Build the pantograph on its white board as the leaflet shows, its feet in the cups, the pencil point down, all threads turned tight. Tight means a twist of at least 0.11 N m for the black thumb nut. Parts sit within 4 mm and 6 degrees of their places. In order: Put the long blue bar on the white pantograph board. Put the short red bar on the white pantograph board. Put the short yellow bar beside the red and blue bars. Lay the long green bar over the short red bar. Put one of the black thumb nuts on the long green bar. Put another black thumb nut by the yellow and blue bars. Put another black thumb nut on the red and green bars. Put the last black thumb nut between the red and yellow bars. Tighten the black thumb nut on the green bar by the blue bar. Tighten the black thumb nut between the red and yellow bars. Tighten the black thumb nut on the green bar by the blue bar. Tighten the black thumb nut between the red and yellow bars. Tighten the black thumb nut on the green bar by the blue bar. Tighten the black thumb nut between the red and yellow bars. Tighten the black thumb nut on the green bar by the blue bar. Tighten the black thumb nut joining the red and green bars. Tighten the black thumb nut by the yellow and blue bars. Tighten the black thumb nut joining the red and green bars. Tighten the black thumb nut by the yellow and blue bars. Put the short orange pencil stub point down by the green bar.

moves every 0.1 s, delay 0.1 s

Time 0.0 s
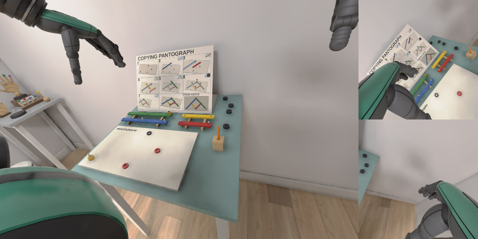C534 R554514311500600500565500576096t515488623i521606624m504606625r487607622l472604602e580494223 L444516344500600500434500425096t515512623i521394624m504394625r487393622l472396602e388535296 E542523

hold
R500501500
Re501498499 L500501500e497497496
Re501494498 Le494493491
Re501490496 Le491489487
R500501499e501488495 L500501499e490487485
Re500486495 Le489485484
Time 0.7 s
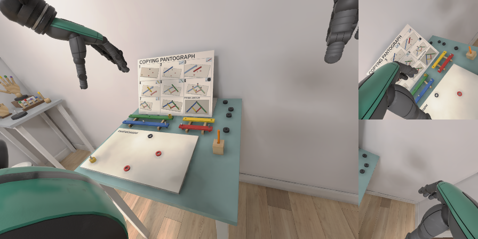C533 R556519313500600500565500576096t515488623i521606624m504606625r487607622l472604602e582496223 L447522346500600500434500425096t515512623i521394624m504394625r487393622l472396602e387537294 E542523

Re500485495 Le489483483
Re500484495 Le489482483
Re500484495 L500500500e490481484
R500500500e499485495 Le491482485
Re499487496 L500500499e492484487
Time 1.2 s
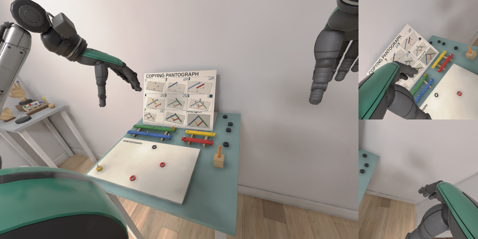C531 R561533317500600500566500575096t515488623i521606624m504606625r487607622l472604602e586502225 L452536352500600500433500426096t515512623i521394624m504394625r487393622l472396602e387542292 E542523

R501500500e499489497 Le494487490
Re499489497 L500498500e495488492
R500499500 Le496492494
hold
hold
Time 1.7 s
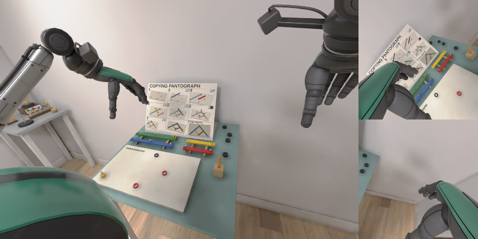C530 R563541320500600500566500575096t515488623i521606624m504606625r487607622l472604602e588505226 L455543355500600500433500426096t515512623i521394624m504394625r487393622l472396602e387545292 E542523

R500500500
hold
hold
hold
B500502501
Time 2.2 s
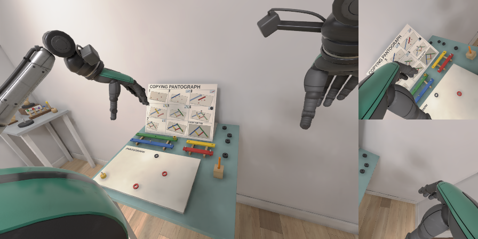C530 R563541320500600500566500575096t515488623i521606624m504606625r487607622l472604602e588505226 L455544355500600500433500426096t515512623i521394624m504394625r487393622l472396602e387545292 E542523

B500508505
B500517511
B500526517
B499533522
B499540526
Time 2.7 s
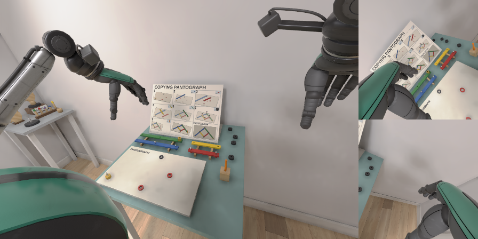C529 R563541320499600501566500575096t515488623i521606624m504606625r487607622l472604602e587505227 L455543355500600500433500426096t515512623i521394624m504394625r487393622l472396602e386545292 E542523

B499546530
B499551533
B498555536
B498558537
B498559538
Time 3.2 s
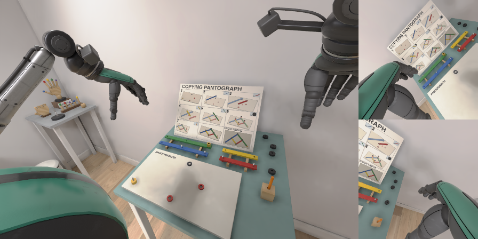C529 R563541320500600500566500575096t515488623i521606624m504606625r487607622l472604602e585505230 L455543355500600500433500426096t515512623i521394624m504394625r487393622l472396602e383545292 E542523

B498559538
B498557538
B499554536
B499550533
B499545530
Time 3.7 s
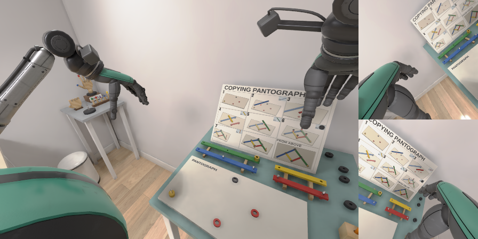C530 R563541320500600500566500575096t515488623i521606624m504606625r487607622l472604602e587505229 L455544355501600500433500426096t515512623i521394624m504394625r487393622l472396602e385545292 E542523

B499539526
B499532521
B500525515
B500516510
hold
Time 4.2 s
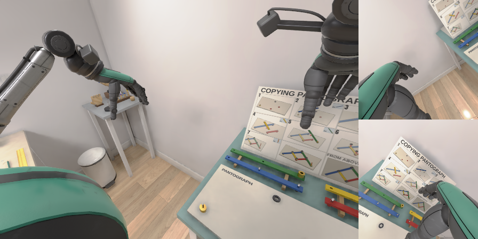C530 R563541320500600500566500575096t515488623i521606624m504606625r487607622l472604602e588505227 L455544355501600500433500426096t515512623i521394624m504394625r487393622l472396602e387545291 E542523

hold
hold
hold
hold
hold
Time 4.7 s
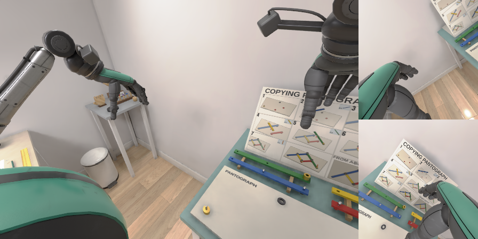C529 R563541320500600500566500575096t515488623i521606624m504606625r487607622l472604602e588505227 L455543355500600500433500426096t515512623i521394624m504394625r487393622l472396602e387545292 E542523

E493503
E472512
E439526
E405540
E382549
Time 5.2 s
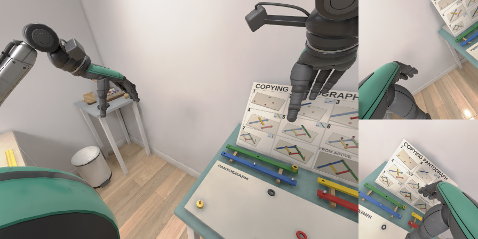C534 R551539328500600500556500583096t515488623i521606624m504606625r487607622l472604602e588504239 L438542348500600500443500418096t515512623i521394624m504394625r487393622l472396602e380543277 E534526

E376552
E389546
E419534
hold
hold
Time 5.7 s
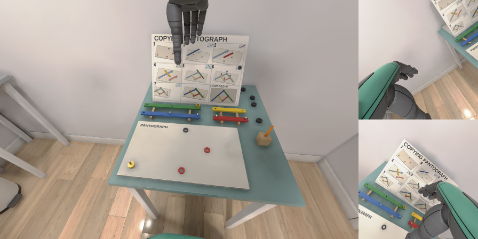C548 R493535344500600500507500600096t515488623i521606624m504606625r487607622l472604602e570499285 L386537305500600500492500400096t515512623i521394624m504394625r487393622l472396602e371538214 E504539

hold
hold
hold
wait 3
Li501500500r500508501l500501501
Li502500500m501500500r500538496l502520507
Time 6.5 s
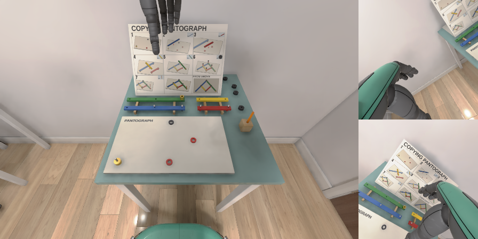C550 R485534343500600500499500600096t515488623i521606624m504606625r487607622l472604602e566498290 L381537297500600500499500400096t515512623i521394624m504394625r487395622l472396602e372538205 E500540

Lm502500500r502563471l505552499
Li502500500r502555450l507563472
Lr502529451l505543452
Lr501506472
Ll500500481
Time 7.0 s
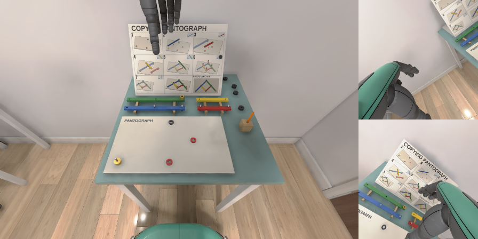C550 R485534343500600500499500600096t515488623i521606624m504606625r487607622l472604602e566498290 L381537297500600500499500400096t515512623i524395624m506394625r489460570l478462565e372538205 E500540

Lr501499497
Lr500500498l501500498
Ri501500500r500492501l500499501
Ri502500500m501500500r500462496l502480507 Lr500500499
Rm502500500r502437471l505448498
Ri502500500m502500500r502445450l507437472
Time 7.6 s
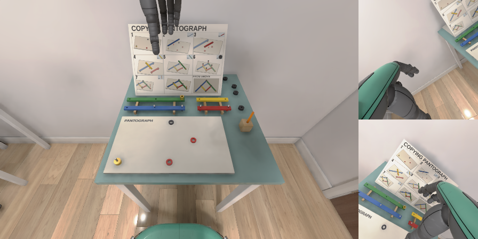C550 R485534343500600500499500600096t515488623i522605624m504606625r487583622l473593607e566498290 L381537297500600500499500400096t515512623i524395624m506394625r490460566l479461560e372538205 E500540

Rr502472451l505457452
Rr501494471l503484462
Rl500499483
Rr500501497l500501495
Rr500501499l500501497
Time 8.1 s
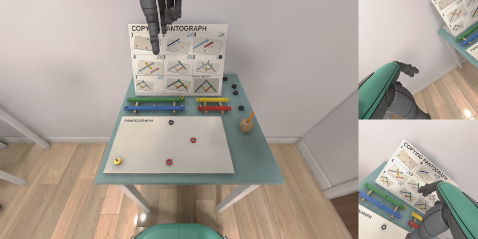C550 R485534343500600500499500600096t515488623i524605624m506606625r490540567l478538562e566498290 L381537297500600500499500400096t515512623i524395624m506394625r490460566l479461560e372538205 E500540

R498501499499500502500l500501497
R493504497497500506500l501500498
R488508494495501511500e505504501
R483510491492502516500e505504501
R478510487489503520500e509507501
R474511484486504524500e510512503
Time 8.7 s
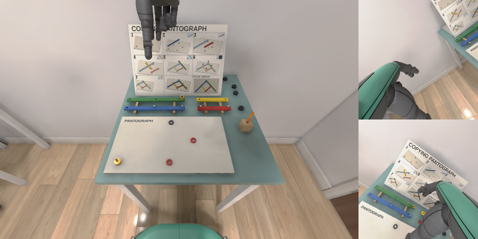C550 R480537341486599493500507600096t515488623i524605624m506606625r490541567l479539560e567500291 L381537297500600500499500400096t515512623i524395624m506394625r490460566l479461560e372538205 E500540

R471507481483506529500e512513503
R468504477478509532500e513516503
R468497476474511536500e514518503
R468491476469514538500e515520503
R471482479464517540500e517519501
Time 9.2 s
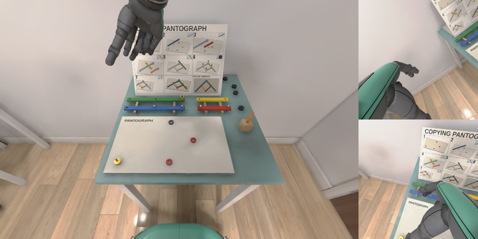C550 R463539330438572469501540592096t515488623i524605624m506606625r490541567l479539559e572506293 L381537297500600500499500400096t515512623i524395624m506394625r490460566l479461560e372538205 E500540

R476475482458519541500e518521500
R484469489452520542500e520524499
R493464500447522542500e519524498
R504465512443523542500e519526497
R514468524439524542500e520526495
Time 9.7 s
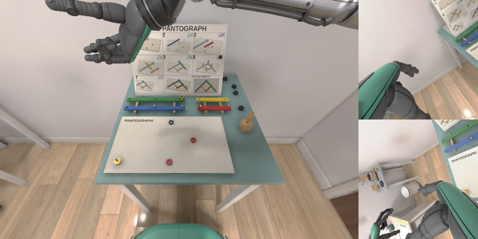C550 R451523323404487476478588543096t515488623i524605624m506606625r490541567l479539559e581517293 L381537297500600500499500400096t515512623i524395624m506394625r490460566l479461560e372538205 E500540

R525478534436524542500e520527494
R536489542435523542500
R545504547434524542500
R552519548434525542500
R557536544435526542500
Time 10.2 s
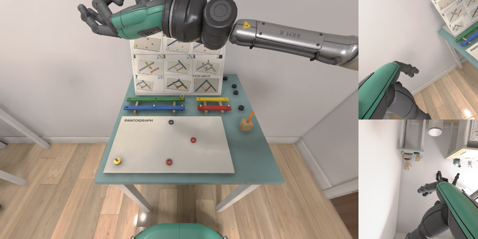C550 R469513347450448569415545472096t515488623i524605624m506606625r490541567l479539559e593530288 L381536297500600500499500400096t515512623i524395624m506394625r490460566l479461560e372538205 E500540

R561551537438527542500e517526487
R563561529441529541500e516521486
R563567519444531539500e515517486
R562571509447534537500e513516486
R560571500450536535500e511514487
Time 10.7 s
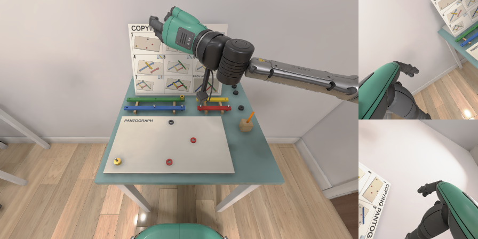C550 R499541363503522598406467510096t515488623i524605624m506606625r490541567l479539559e600539282 L381536297500600500499500400096t515512623i524395624m506394625r490460566l479461560e372538205 E500540

R555563493455536531500e509511489
R547554489461534526500e507509492
R538541488466531522500
R530529489471527519500
R523521490476523516500
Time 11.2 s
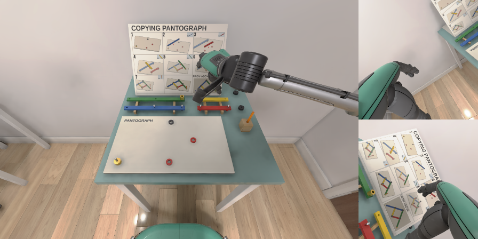C550 R527575357517590540462468587096t515488623i524605624m506606625r490541567l479539559e605545276 L381536297500600500499500400096t515512623i524395624m506394625r490460566l479461560e372538205 E500540

R518515490480519513500
R514511491482516511500
R510507493485513509500
R506505494489510507500
R504503495492507505500
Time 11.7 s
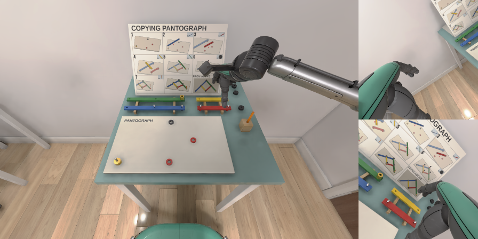C550 R534582351505600508493493599096t515488623i524605624m506606625r490541567l479539559e605546276 L381536297500600500499500400096t515512623i524395624m506394625r490460566l479461560e372538205 E500540

R503501497496504503500
R501500499498502501500
hold
hold
R500500500
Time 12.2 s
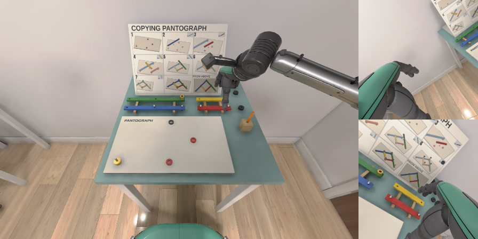C550 R535583349500600500501500600096t515488623i524605624m506606625r490541567l479539559e605547276 L381536297500600500499500400096t515512623i524395624m506394625r490460566l479461560e372538205 E500540

hold
L500500500
L499502500500499500500
L497504500500498499500
Re500499500 L495507499499497498500e501506499
L493511499499496497500e502510499
Re500502499 L491514499499495497500e502512500
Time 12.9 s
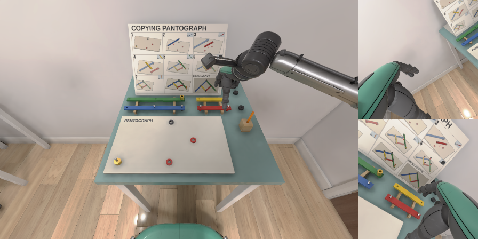C550 R535583349500600500500500600096t515488623i524605624m506606625r490541567l479539559e605546276 L379539297502600499502499400096t515512623i524395624m506394625r490460566l479461560e373540205 E500540

L491517500498494497500e502513499
L491521501498493496500e502515502
L491523502498492495500e503517503
L492527503497492494500e504522502
L495528504497492494500e504521505
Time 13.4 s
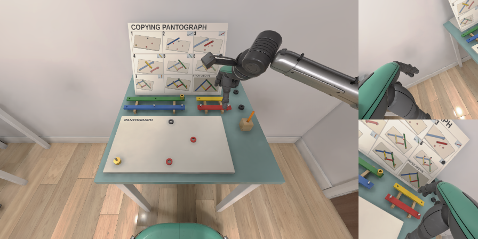C550 R535583349500600500500500600096t515488623i524605624m506606625r490541567l479539559e605547275 L375547297509600497513496401096t515512623i524395624m506394625r490460566l479461560e374546205 E500540

L499533506497493493500e505524508
L503535509497493493500e507528510
L507536513497494493500e508528512
L512537516497495493500e508528515
L518536519496496493500e509528520
